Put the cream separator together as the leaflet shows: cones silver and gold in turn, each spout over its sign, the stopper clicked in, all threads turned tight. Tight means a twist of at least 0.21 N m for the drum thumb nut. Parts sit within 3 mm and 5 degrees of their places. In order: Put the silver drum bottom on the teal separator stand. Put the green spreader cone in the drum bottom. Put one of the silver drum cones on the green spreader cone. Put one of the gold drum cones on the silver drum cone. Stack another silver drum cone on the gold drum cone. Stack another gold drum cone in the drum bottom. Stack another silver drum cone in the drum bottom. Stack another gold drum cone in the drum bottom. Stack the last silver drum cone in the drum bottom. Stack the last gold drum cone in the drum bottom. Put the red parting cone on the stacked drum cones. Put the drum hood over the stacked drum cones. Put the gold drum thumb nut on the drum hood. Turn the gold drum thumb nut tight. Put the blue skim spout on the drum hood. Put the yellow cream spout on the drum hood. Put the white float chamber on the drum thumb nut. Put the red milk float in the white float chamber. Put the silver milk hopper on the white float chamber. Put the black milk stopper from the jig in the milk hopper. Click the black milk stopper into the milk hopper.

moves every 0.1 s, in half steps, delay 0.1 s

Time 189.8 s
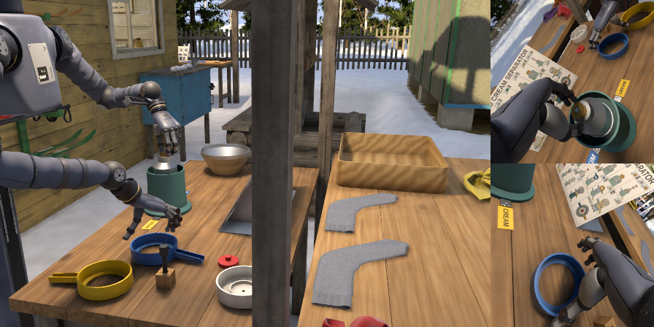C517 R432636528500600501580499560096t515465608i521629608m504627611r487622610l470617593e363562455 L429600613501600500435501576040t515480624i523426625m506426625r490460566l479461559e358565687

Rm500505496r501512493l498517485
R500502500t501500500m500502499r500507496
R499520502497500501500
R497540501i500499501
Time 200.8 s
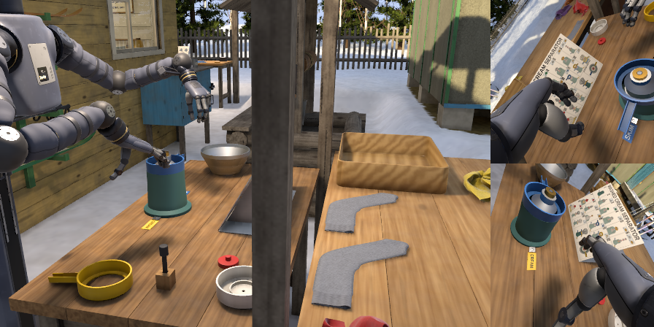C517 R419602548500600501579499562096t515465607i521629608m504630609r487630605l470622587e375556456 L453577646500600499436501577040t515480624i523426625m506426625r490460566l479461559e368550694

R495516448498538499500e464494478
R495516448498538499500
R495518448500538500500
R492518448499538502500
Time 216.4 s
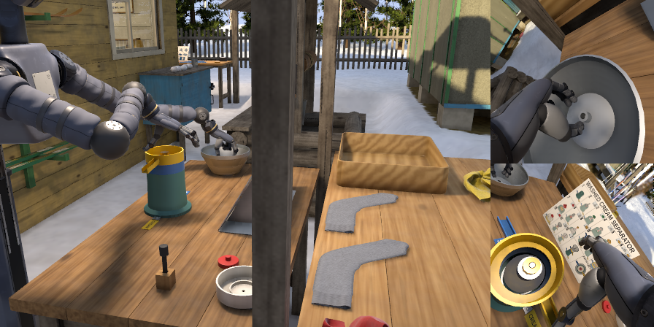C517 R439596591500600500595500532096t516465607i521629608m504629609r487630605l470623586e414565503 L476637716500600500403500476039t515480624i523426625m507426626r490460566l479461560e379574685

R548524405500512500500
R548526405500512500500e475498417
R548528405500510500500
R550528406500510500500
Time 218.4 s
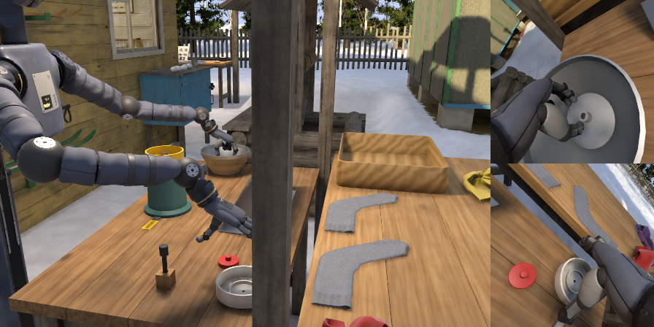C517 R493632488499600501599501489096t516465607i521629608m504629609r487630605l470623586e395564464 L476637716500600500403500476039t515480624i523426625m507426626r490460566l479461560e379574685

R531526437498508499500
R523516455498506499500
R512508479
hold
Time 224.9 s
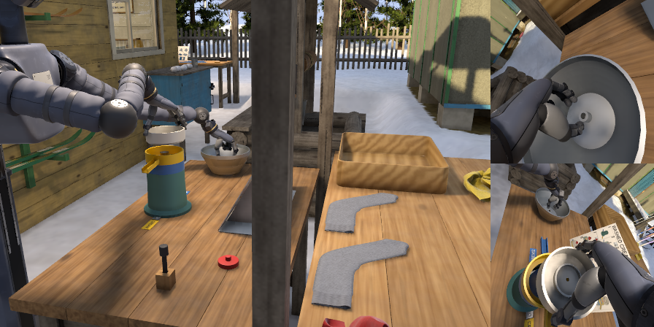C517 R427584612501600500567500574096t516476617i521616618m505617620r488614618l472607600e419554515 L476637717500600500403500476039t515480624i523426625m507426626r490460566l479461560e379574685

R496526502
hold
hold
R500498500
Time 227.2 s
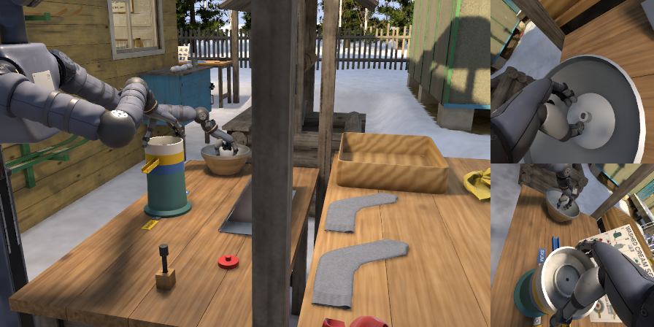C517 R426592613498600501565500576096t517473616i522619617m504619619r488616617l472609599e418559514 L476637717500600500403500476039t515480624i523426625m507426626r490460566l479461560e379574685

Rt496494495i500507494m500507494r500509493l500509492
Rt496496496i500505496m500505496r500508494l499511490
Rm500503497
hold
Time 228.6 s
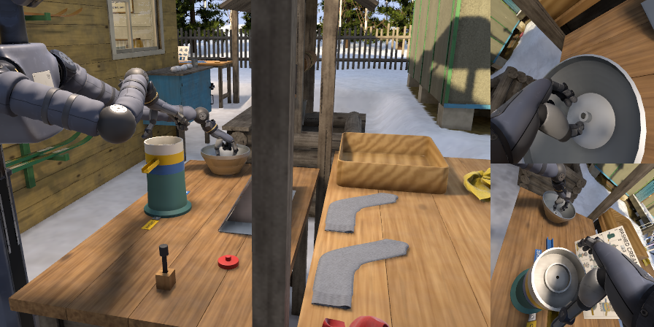C517 R430584608499600502565500576096t515469611i522625611m504626613r487626609l470622587e419555509 L476637717500600500403500476039t515480624i523426625m507426626r490460566l479461560e379574685

R526500452
R517504468
R509504484
hold
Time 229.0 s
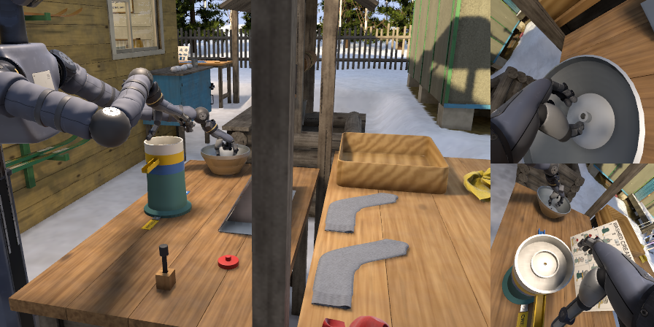C517 R434584600498600502565500576096t515469611i522625611m504626613r487626609l470622587e418555502 L476637717500600500403500476039t515480624i523426625m507426626r490460566l479461560e379574685

hold
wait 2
Rt500502502i500497503m500499501r500499500
Rt502507505i501491507m500494504r500476507l500493507
Rt502513509i502485511m501488509r500436498l503460519
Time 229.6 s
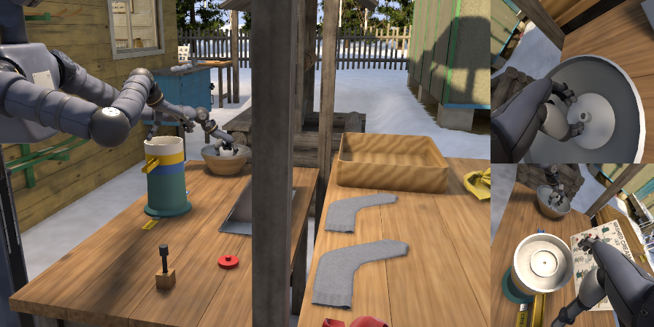C517 R434584600498600502565500576096t515470612i522624613m504625613r487624610l470622588e418555502 L476637717500600500403500476039t515480624i523426625m507426626r490460566l479461560e379574685

Rt499516509i502484510m502484511r502423472l507427503
Rt500513506m502486508r503443455l508428469
Rt499507503l505458457
Rt500503501l502489471
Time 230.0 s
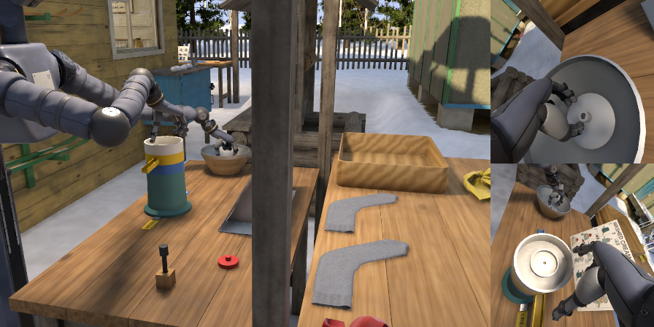C517 R434584600498600502565500576096t515486622i524607624m506608624r490542579l478541581e418555502 L476637717500600500403500476039t515480624i523426625m507426626r490460566l479461560e379574685

Rr500499496
Rr500500494l501500495
R503492495500502500500t500513501i500489501m500491500l500501496
R509480484t500517501i500485501m500487500
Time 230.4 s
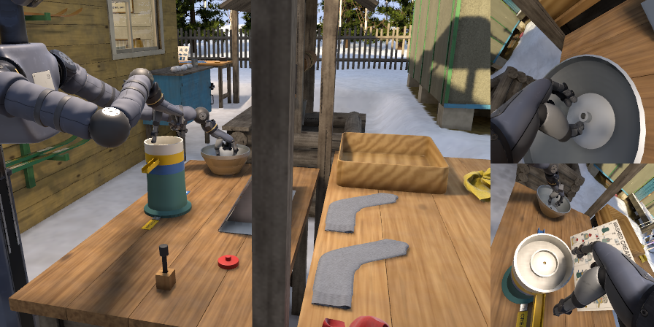C517 R434584600498600502566500575096t515491623i524603625m507604625r490540567l479539561e418555502 L476637717500600500403500476039t515480624i523426625m507426626r490460566l479461560e379574685

R520484463500504500500t500516501i500486500m500487500
R535502442500504500500t500514500i500488500m500487500e489494446
R544520426500504500500t500514500i500487500m500488500
R547534418500504500500t500514500i500487500m500488500
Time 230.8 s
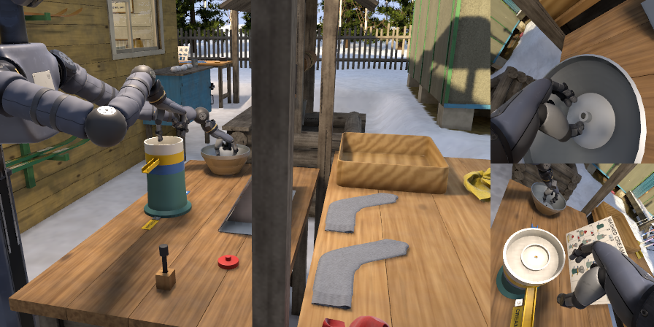C517 R441583589499600501568500574059t515511624i524584625m507587625r490540566l478539560e416554492 L476637717500600500403500476039t515480624i523426625m507426626r490460566l479461560e379574685

R546544420500506500500t500512500i500488500m500488500
R547548421498506499500t500509500i500489500m500488500
R546550422498506499500t500501500i500495500m500490500
R546552422500506500500t500502500i500496500m500495500
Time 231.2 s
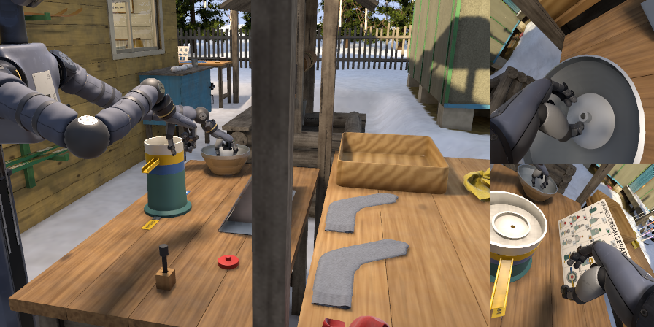C517 R450592573499600501570500571035t515523624i524571625m506574625r490540566l478539560e408558478 L476637717500600500403500476039t515480624i523426625m507426626r490460566l479461560e379574685

R546554422500506500500i500499500m499500500
R543554423498506499500t501510498i499494499m500497499r500500498l501500498e471504458
R542554425t500502500i500499500m500499500r500501500l501500500
R544554426501504498500t501509498i500495499m500494499r500500499l500500499
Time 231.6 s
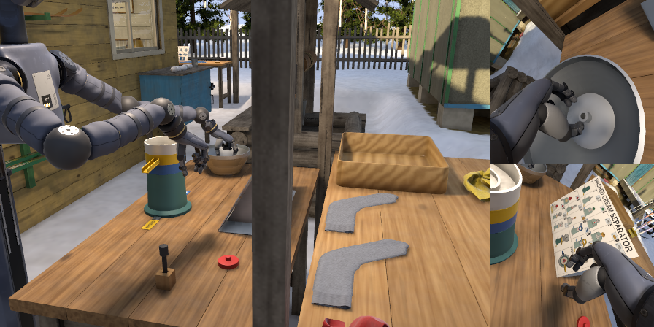C517 R461605555499600501573500568025t516528623i523567625m506569625r490540565l479539559e402559469 L476637716500600500403500476039t515480624i523426625m507426626r490460566l479461560e379574685

R545556424501506498500t499496501i501503501m500500501r500500501l500500501
R545558424498508499500
R544558426498506499500
R543558427500506500500i500501500
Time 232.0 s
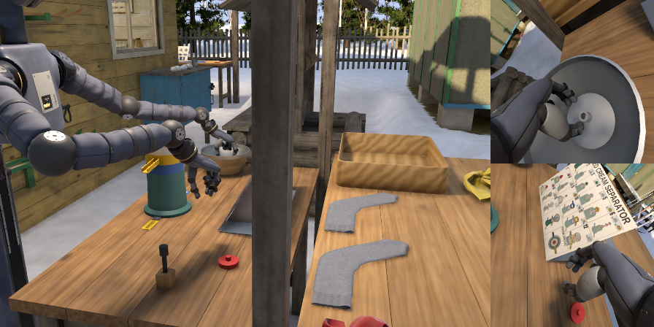C517 R470616541499600501576500565028t515526624i524569626m506569625r490540566l479539559e397562465 L476637717500600500403500476039t515480624i523426625m507426626r490460566l479461560e379574685

R543558427500506500500
R543560427498506499500
R541558429
R539556432498504499500
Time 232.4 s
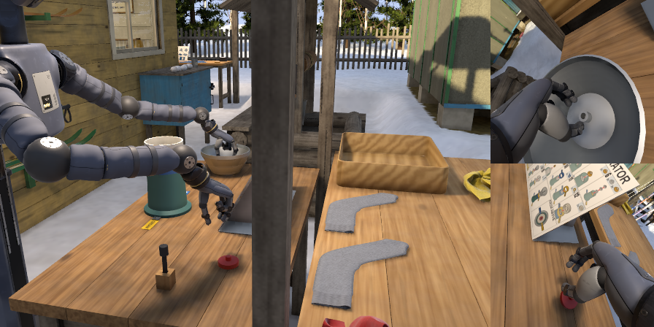C517 R480631523499600500579500562030t515524624i524569626m506569626r490540566l479539560e396565466 L476637717500600500403500476039t515480624i523426625m507426626r490460566l479461560e379574685

R534546443498506499500
R524536458
R514520476501502498500
R507508490
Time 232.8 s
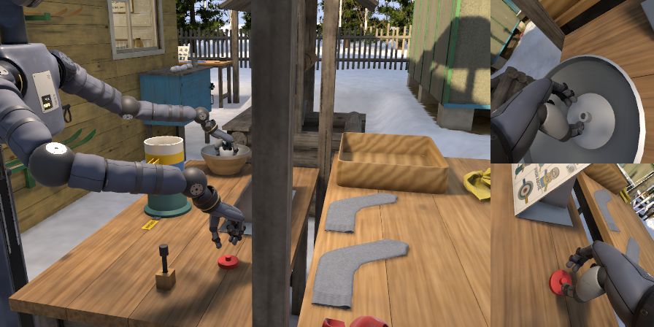C517 R485639514500600500580500560030t515524624i524569626m506569626r490540566l479539560e397568469 L476637717500600500403500476039t515480624i523426625m507426626r490460566l479461560e379574685

R501500498
hold
hold
R499516502
R499532502497500501500
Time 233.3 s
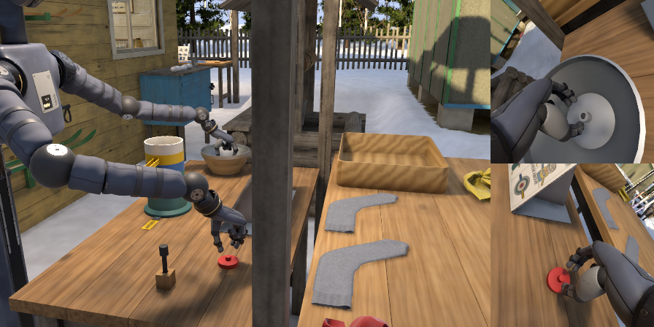C517 R486640513500600500581500559030t515524624i524569626m506569626r490540566l479539560e397569470 L476637717500600500403500476039t515480624i523426625m507426626r490460566l479461560e379574685

R499538502e507508515
R500530500
R500516500
hold
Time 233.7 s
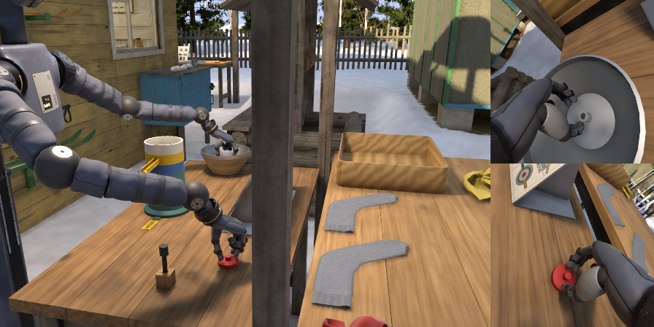C517 R486647513500600499580501559030t515524624i524569626m506569626r490540566l479539560e398571472 L476637717500600500403500476039t515480624i523426625m507426626r490460566l479461560e379574685

hold
Rt500505500i500495500m500495500
hold
Rt500505500i500494500m500494500
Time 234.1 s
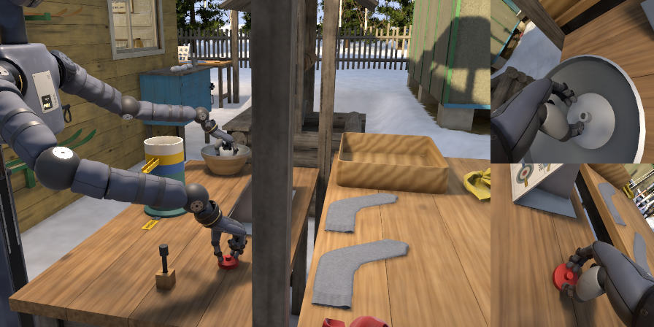C517 R486646513500600499580501559021t515528624i524565626m506565626r490540566l479539560e398571472 L476637717500600500403500476039t515480624i523426625m507426626r490460566l479461560e379574685

Rt500505500i500494500m500494500
Rt500504500i500494500m500494500
Rt500504500i500494500m500494500
Rt500504500i500494500m500494500
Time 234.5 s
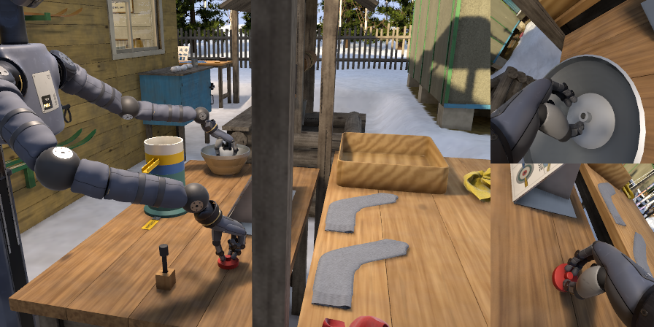C517 R486646513500600499580500559011t515533625i524558626m506558626r490540566l479539560e398571472 L476637717500600500403500476039t515480624i523426625m507426626r490460566l479461560e379574685

Rt500502500i500494500m500497500
Rt500500499i500493500m500500499
Rt500506498i499498499m500497498
Rt501511497i498497498m500495498r500500498l500500498
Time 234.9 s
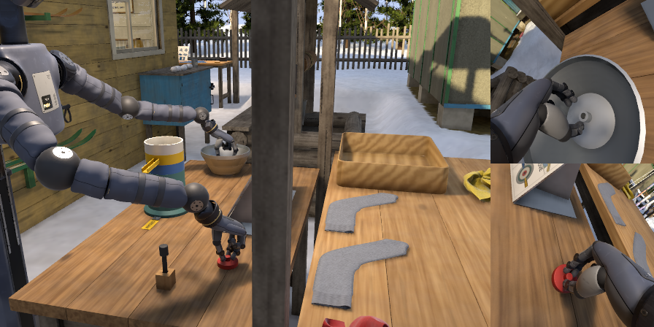C517 R486646513500600499580500559009t515532624i525554627m506557626r490540566l479539560e398571472 L476637717500600500403500476039t515480624i523426625m507426626r490460566l479461560e379574685

Rr500500497l501500497
Ri499497498
Rt501509498i499496498m499495498r500500497l501501497
Rr500500497
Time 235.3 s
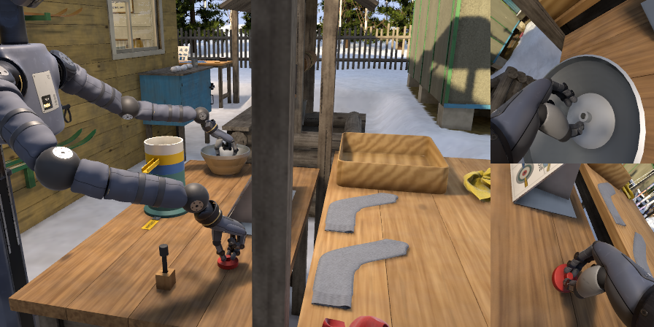C517 R486646513500600499580500559008t515534624i524556626m506557626r490540562l479540556e398571472 L476637717500600500403500476039t515480624i523426625m507426626r490460566l479461560e379574685

Rl500500498
Rr500500497l500500498
R500496500
R499474502r500501497l500501498
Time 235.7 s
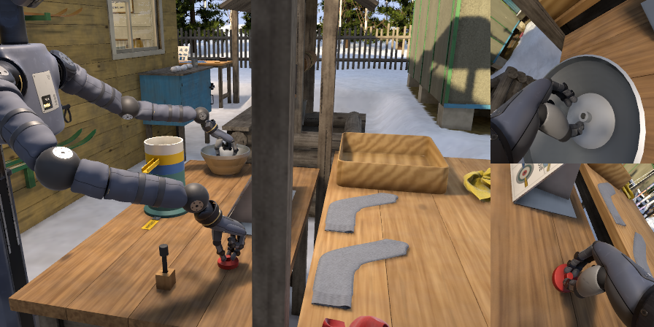C517 R486646513500600499580501559007t515534625i524556625m506557626r490540559l479540554e398571472 L476637717500600500403500476039t515480624i523426625m507426626r490460566l479461560e379574685

R498448503500498500500
R491424513
R484412528502496501500t500508498r499501499l500501499
R476410542502494501500
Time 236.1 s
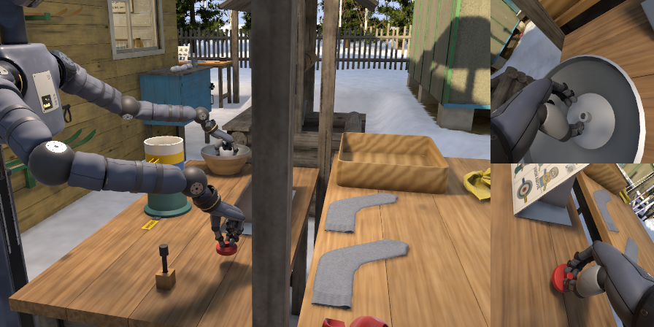C517 R483629518500600500579500561007t515534625i524556625m506557626r490541557l478541552e397565466 L476637716500600500403500476039t515480624i523426625m507426626r490460566l479461560e379574685

R469414552t500510497i499495498m500494497r500501499l500501499
R464420560500496500500t500511496i499494498r500501499
R462424566500494500500t500512496m500493497e507470493
R460430569r500501499
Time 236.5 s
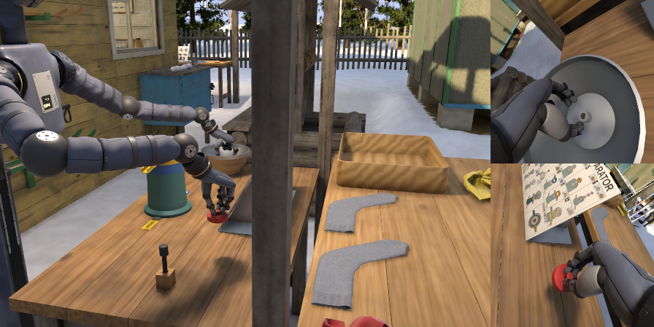C517 R477614529500600500577500564007t515534624i524555625m506556626r490542556l478542551e397559463 L476637717500600500403500476039t515480624i523426625m507426626r490460566l479461560e379574685

R457434573502496501500
R455440576502494501500
R457440577500494500500
R456444579499494502500
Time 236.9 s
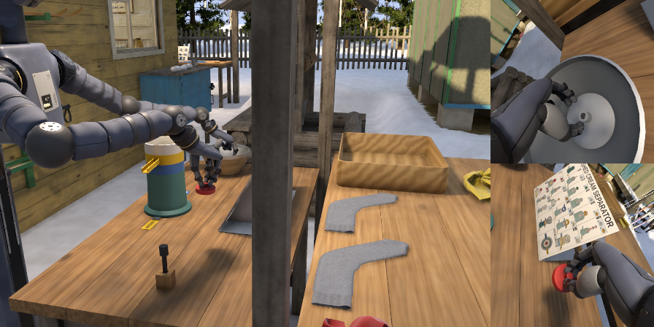C517 R467600545501600500575500566007t515534624i524555625m506557626r490543556l478542551e400555465 L476637716500600500403500476039t515480624i523426625m507426626r490460566l479461560e379574685

R454446580
R453450582500496500500t500510497i499496498m500494497
R451452583500494500500t499508498i499496499m500495498e533484540
R449456584502494501500e536482547
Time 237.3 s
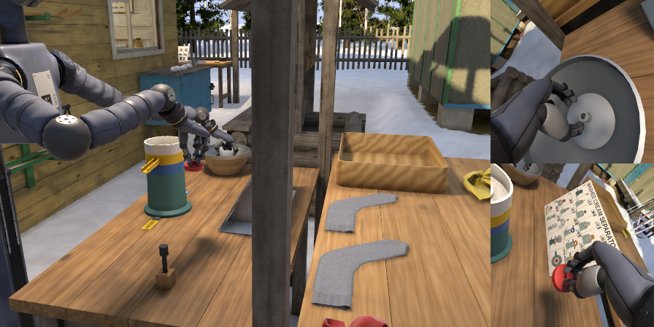C517 R455588565500600500572500569007t515534624i524556625m506557626r490543556l478542551e407553473 L476637717500600500403500476039t515480624i523426625m507426626r490460566l479461560e379574685

R451458585502496501500i499496499
R451462585500496500500
R448464586500494500500
R447468587500494500500
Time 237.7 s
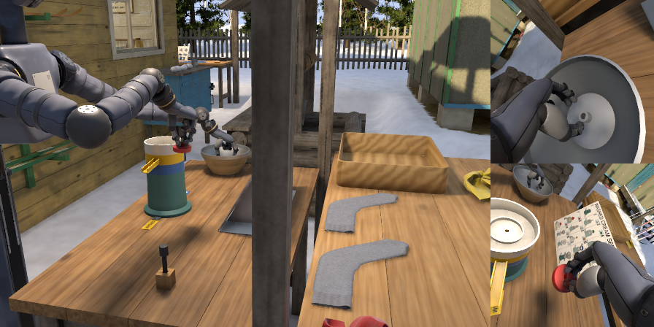C517 R446581581500600500570500571007t515534625i524555626m506557626r490543556l478542551e415550486 L476637717500600501403500476039t515480624i523426625m507426626r490460566l479461560e379574685

R449472589500494500500
R448476590
R447484587502496501500e520488584
R451498583502496501500e514488578
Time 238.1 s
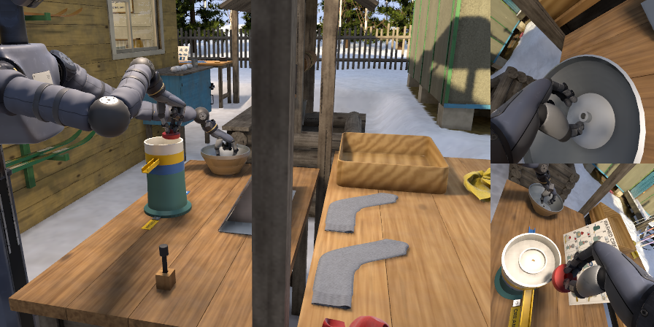C517 R434576600500600500567500574007t515534625i524555626m506557626r490543556l478542551e420547504 L476637717500600500403500476039t515480624i523426625m507426626r490460566l479461560e379574685

R459514571500496500500e507500571
R473526547
R488532521501498498500
R497522505
